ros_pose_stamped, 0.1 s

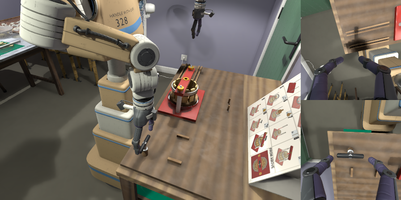R 363 -419 920, 0 0 -100, 0 100 0, 91, tips 0 -54 146, 0 54 147. L 366 335 1049, 0 0 -100, -18 -98 0, 38, tips 0 28 146, 0 -26 146. Base. Camera 537 -786 1394, -30 73 -61, 92 38 0
right_pose: {position: {x: 0.3626, y: -0.4185, z: 0.9196}, orientation: {x: 0.001, y: 1.000, z: 0.000, w: 0.001}}
right_gripper: {position: 0.0913}
right_thumb: {thumb_x: 0.0000, thumb_y: -0.0543, thumb_z: 0.1464}
right_index: {index_x: 0.0000, index_y: 0.0537, index_z: 0.1468}
left_pose: {position: {x: 0.3659, y: 0.3352, z: 1.0486}, orientation: {x: 0.996, y: -0.092, z: -0.001, w: 0.001}}
left_gripper: {position: 0.0375}
left_thumb: {thumb_x: 0.0000, thumb_y: 0.0276, thumb_z: 0.1457}
left_index: {index_x: 0.0000, index_y: -0.0265, index_z: 0.1463}
base: {forward: 0.0000, left: 0.0000, turn_left: 0.000}

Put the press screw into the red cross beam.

right_pose: {position: {x: 0.3625, y: -0.4187, z: 0.9164}, orientation: {x: 0.001, y: 1.000, z: 0.000, w: 0.001}}
right_gripper: {position: 0.0915}
right_thumb: {thumb_x: 0.0000, thumb_y: -0.0545, thumb_z: 0.1464}
right_index: {index_x: 0.0000, index_y: 0.0537, index_z: 0.1467}
left_pose: {position: {x: 0.3658, y: 0.3353, z: 1.0486}, orientation: {x: 0.996, y: -0.092, z: -0.001, w: 0.001}}
left_thumb: {thumb_x: 0.0000, thumb_y: 0.0280, thumb_z: 0.1456}
left_index: {index_x: 0.0000, index_y: -0.0271, index_z: 0.1464}
base: {forward: 0.0001, left: -0.0002, turn_left: 0.000}
